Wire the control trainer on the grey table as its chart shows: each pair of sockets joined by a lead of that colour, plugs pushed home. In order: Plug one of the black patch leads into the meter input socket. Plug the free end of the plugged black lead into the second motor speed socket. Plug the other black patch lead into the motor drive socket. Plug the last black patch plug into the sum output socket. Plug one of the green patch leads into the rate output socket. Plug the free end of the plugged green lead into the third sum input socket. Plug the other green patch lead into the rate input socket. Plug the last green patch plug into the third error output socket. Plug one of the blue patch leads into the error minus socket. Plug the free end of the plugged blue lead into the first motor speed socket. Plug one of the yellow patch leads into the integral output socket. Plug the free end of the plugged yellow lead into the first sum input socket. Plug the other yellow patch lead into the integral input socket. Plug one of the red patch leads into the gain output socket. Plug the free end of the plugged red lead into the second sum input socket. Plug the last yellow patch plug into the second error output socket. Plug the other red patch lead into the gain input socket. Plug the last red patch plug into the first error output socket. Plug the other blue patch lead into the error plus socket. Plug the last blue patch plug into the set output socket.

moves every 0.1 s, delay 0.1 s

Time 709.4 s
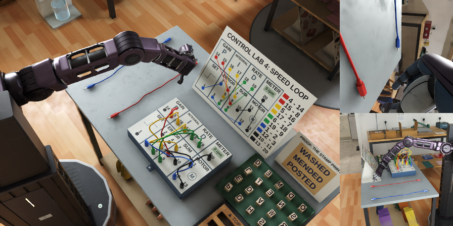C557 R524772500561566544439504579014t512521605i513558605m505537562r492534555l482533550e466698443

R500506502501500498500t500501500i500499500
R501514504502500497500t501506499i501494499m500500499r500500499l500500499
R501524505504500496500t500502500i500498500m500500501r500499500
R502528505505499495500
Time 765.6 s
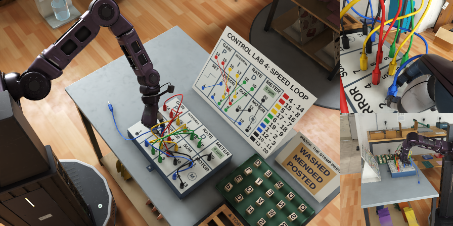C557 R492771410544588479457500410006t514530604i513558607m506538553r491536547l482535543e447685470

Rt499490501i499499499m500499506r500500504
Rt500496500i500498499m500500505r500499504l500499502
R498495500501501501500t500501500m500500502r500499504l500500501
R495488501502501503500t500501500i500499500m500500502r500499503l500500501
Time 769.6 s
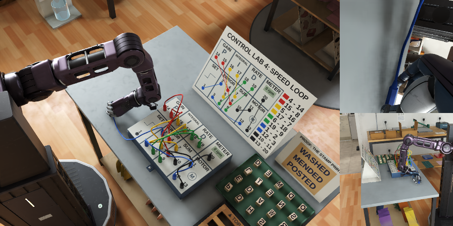C557 R442787447435557551440503420018t512518604i512561605m506536563r492534555l482533550e467695439

hold
Rt500505500i501495500
Rt500504500i501494500
Rt500504500i501493500
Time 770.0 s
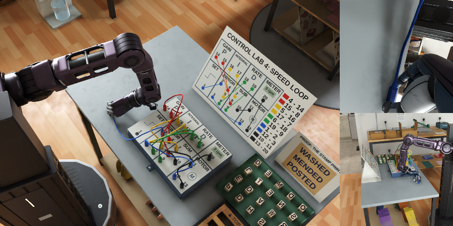C557 R442787447435557551440503420012t513523604i512559606m506536563r492534555l482533550e467695439

Ri501493500
Rt500504500i501491499
R499501501t500504500i501490499
Rt500504500i502490499
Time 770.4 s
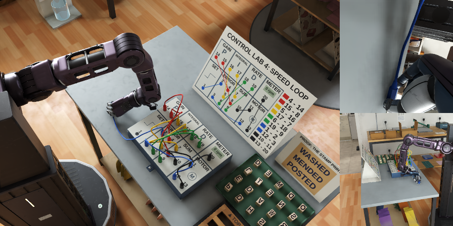C557 R442787447435557550440503420006t513527604i512555606m506536563r492534555l482533550e467695439

Rt500501500i501494499
Rt501505498i502489497m500500499l500500499
Rt501511496i503484494m500500497r500500498l501500498
Rt501514495i503481493
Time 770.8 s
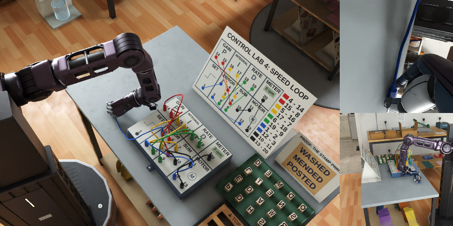C557 R441787447435557550440503420003t513529604i513553607m506536562r492534555l482533549e467695439

Rm500500497r500500497l501500498
Rt501513495m500500497l501500498
Rr500500498
Rm500500497r500500498l500500498
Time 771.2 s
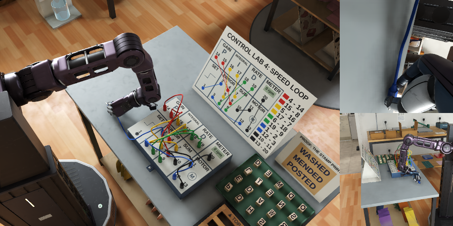C557 R441787447435557551440503420000t513531604i513551606m506537558r492533552l483533547e467695439

Rr500500498l500500498
hold
R499500501m500500498r500500498l500501498
R499496501500501497500
R500491500499501495500
R500484498496500492500t501510497i502488496m500501498r500501499l500501499
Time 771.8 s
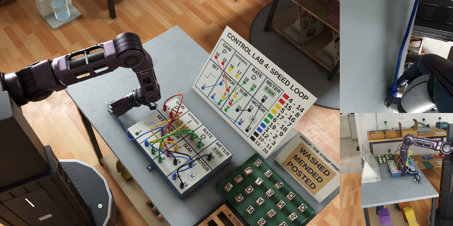C557 R442786447437559551440504420000t513530604i513550606m506537554r492533549l482534544e466692438

R500479496493500489500t500506499i501492498
R502474495491501486500t500505498i501494498m499500500r500501500l500501500
R504470493488501484500t500506498r499502500l500500501
R506467491485501482500m500500502e472454509
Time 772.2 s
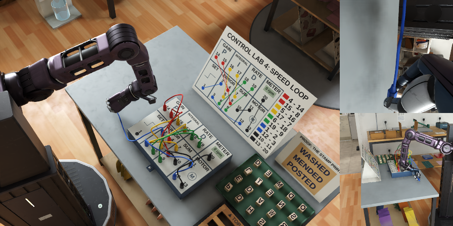C557 R443779445446571546440505420002t513529604i513550606m506538553r492534548l482534543e463681436

R507466488483501479500r500501501e465455516
R509468485482501477500e460459521
R511471482481501477500t501507498
R515476479480501477500
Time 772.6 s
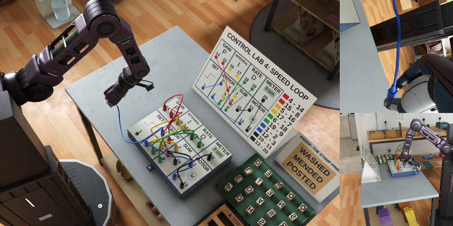C557 R447766439471592527440504420002t513529604i513550605m506538555r492536549l482534544e449662442

R517481476479501476500
R519487473480500476500t500509497i501492498r500500499
R520491471481500476500t500510497i501491498m500500499
R519497472483501477500t501511497i502490497r500500498l500501499
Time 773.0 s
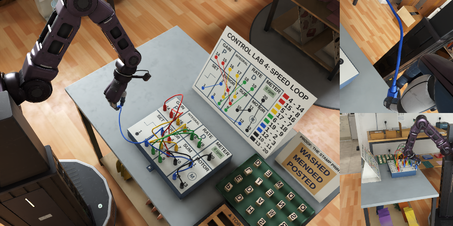C557 R455759429504600498440501420002t514529604i513550605m506538555r492536549l482534544e435656455

R518501473485501479500t501512496i502488496m500500498
R516505476487500483500t501513495i502486495
R514508479489500487500i502487495
R511510484492500490500
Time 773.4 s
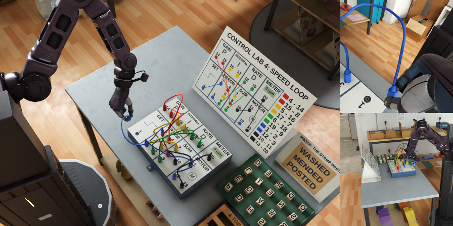C557 R464759415534590474439500420001t514530604i513550606m506538553r492536547l482535543e432668472

R508510488495500493500
R504509492497500496500t501511496i502489496
R502508495498500498500t500507498i501493498
R501505498t500506498i501495498m500500501r500500501
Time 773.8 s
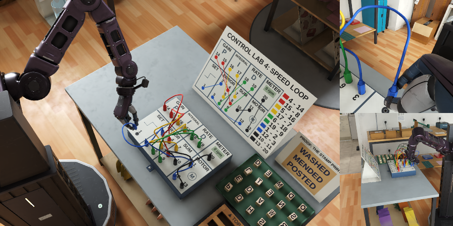C557 R468762411541585468439500421001t514530604i513550606m506538553r492536547l482535543e434675475

R500503499m500500502l501499501
hold
Rr500500501
hold
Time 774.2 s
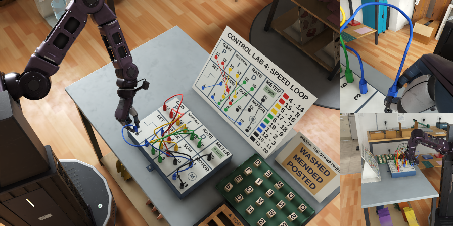C557 R468764410542585467439500421002t514530604i513551605m506538554r492536548l482534544e435677476

hold
R499501500499500501500
R500502501497500503500
R500504501496500504500
R500505501496500504500
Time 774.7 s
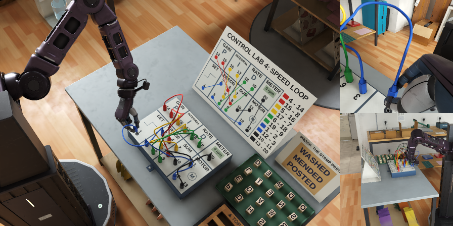C557 R468765410540585466439497421002t514530604i513551605m506538555r492536549l482534544e435678476

R500505500497500503500
R500505500498500502500
R499506500
R499505500
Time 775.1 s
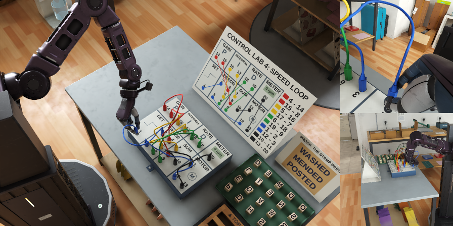C557 R469767410536585462440490421002t514530604i513551605m506538555r492536549l482534544e437681477

R499503500
Ri501493498l500500501
R499499500t499508498i501490498
Rm500500499r499500499l500501499
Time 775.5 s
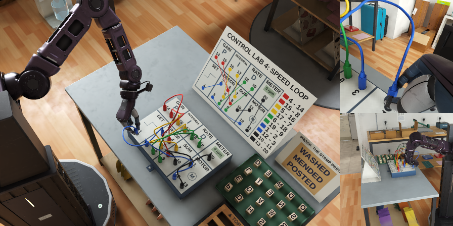C557 R469768410536585462439490421001t514531604i513551605m506538555r492536549l482534544e438682477

hold
hold
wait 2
R500501500501500501500t500512495i502487495
R501502501t501522490i504477489
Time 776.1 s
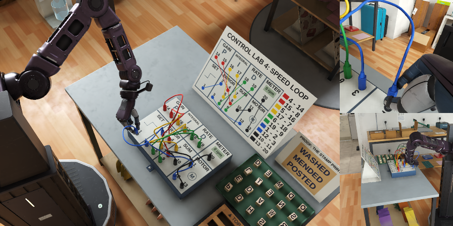C557 R468768410536585462440490421001t514530604i513551606m506538554r491535548l482535543e437682477

R501503501501500502500t503533481i507467480
R501504502502501502500t504536477i508463475
R502506503r500501499
R503509503i508462474m500500499
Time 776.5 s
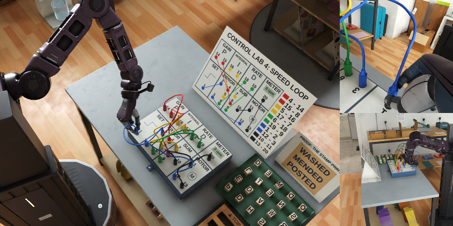C557 R469769411534587463439490421000t514532603i514550606m506538554r491535548l482535543e439681475

R502510503
R502511504
R502511503t504531481i509459473
R502511503t502528483i509457472
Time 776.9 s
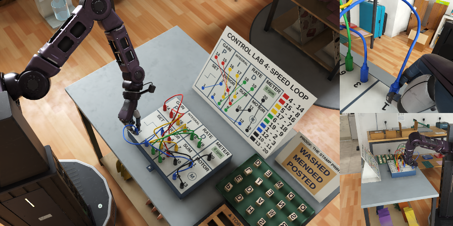C557 R470772412533587463439490421000t515538601i513555606m506538553r491536547l482535543e441684475

R501508502t501525485i510454470
hold
hold
R499504499t500519489i508460478
R498502497t500508496i503483495
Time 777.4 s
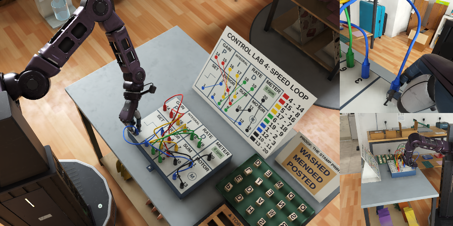C557 R470773412533587463439490421000t516539601i513556606m506538553r491536547l482535543e441685475

R497500496t500499500i500501500
R496499495t500499500i499504500
Rt500498500i499506500
R497499496500500500500t498491501i500505499m500499504r500500501l500499501
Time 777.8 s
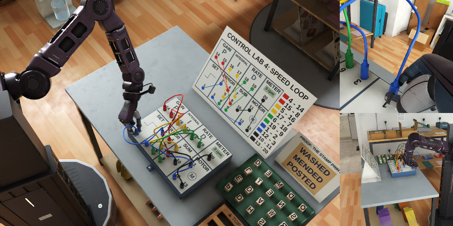C557 R470772412533587464439491421000t516534602i513557606m506537553r491536547l482535543e441684475

Rt497489501i500500499m500500505r500497503l501498503
Rt496488502i500498500m499500505r501497504l501498505
Rt498494502i500497500m499500505r500499505l500500503
Rt499498501m500500504r500500504l500500502
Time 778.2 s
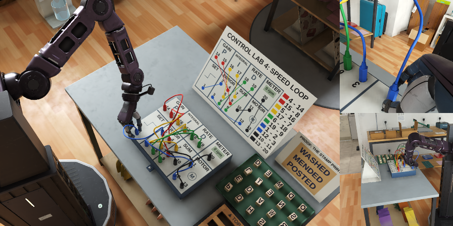C557 R469772411533587464439490421013t514523604i513559606m506537558r492534550l482533546e441684475

Rt500501500m500499503l500500501
Rm500500502r500500502l500500501
Rl500500501
R498497501l500500501
R497493502
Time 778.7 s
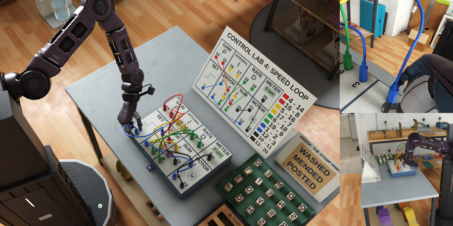C557 R469772411533587464439490421013t513521604i513558606m505536562r492534555l482533549e441684475

R495487506500499500500
R494483511500497499500l500500501
R493480520500495498500
R493479528500492496500
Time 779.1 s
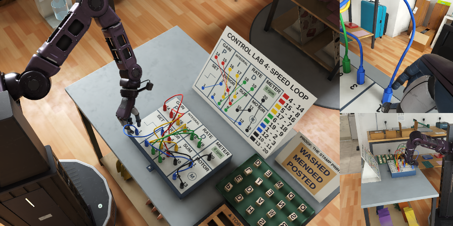C557 R467767414535587465442491419013t513521604i513558606m505537562r492534555l482533550e433678477

R493482535500489495500
R494486539500488495500e471480502
R494488541500487495500e494467479
R496489544501485494500e510463466
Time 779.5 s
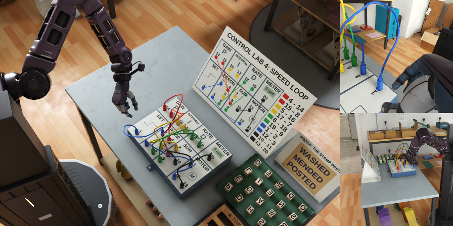C557 R466760427544584470452494412013t513521604i513558606m505537562r492534555l482533550e422672480

R499490544502484493500e511474471
R499491540502486493500e507486481
R498493531502489495500e504493490
R498495521501493497500e502497495
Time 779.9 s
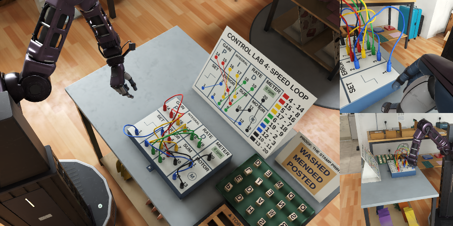C557 R466756445557580482471498404013t513521604i513558606m505537562r492534555l482533550e425660469

R498497512501496498500e502499498
hold
R499500501500499500500
hold
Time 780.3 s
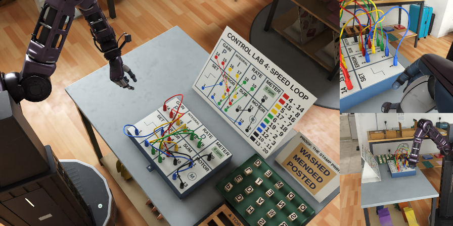C557 R465754452560579487478501402013t513521604i513558606m505537562r492534555l482533550e425659467

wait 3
R499500499
R499500498
hold
hold
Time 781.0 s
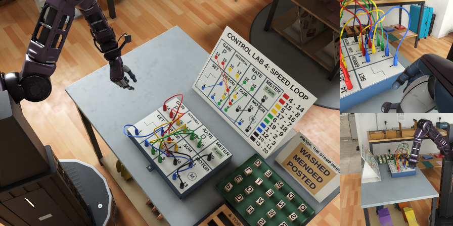C557 R465754451560579487479500402013t513521604i513558606m505537562r492534555l482533550e425659468

hold
hold
hold
hold
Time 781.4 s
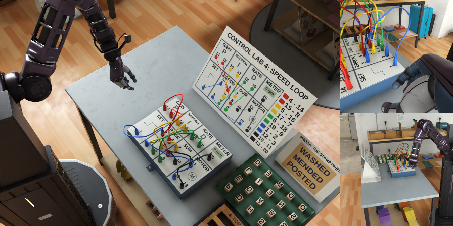C557 R465754451560579487479500402013t513521604i513558606m505537562r492534555l482533550e425659468

hold
hold
hold
hold
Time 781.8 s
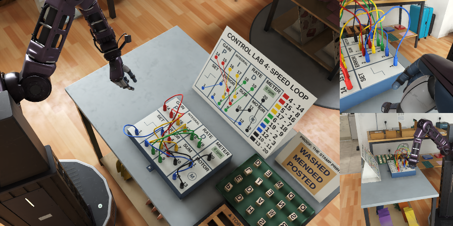C557 R465754451560579487479500402013t513521604i513558606m505537562r492534555l482533550e425659468

done
